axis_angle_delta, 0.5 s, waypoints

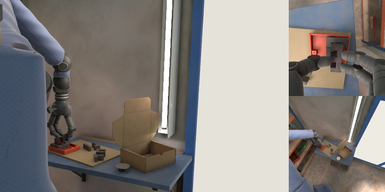R 641 -577 64, 0 0 -100, 95 32 0, 19, tips 0 -23 159, 15 19 160, -15 19 160. Base. Camera -735 -10 516, 79 -59 -17, -60 -80 3

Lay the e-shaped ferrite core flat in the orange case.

position: 0.0 -0.1 -0.6; gripper: 0.5; thumb: 0.0 0.7 -0.4; index: 0.0 -0.7 -0.3; middle: 0.0 -0.7 -0.3
base: 0.0 0.0 0.0
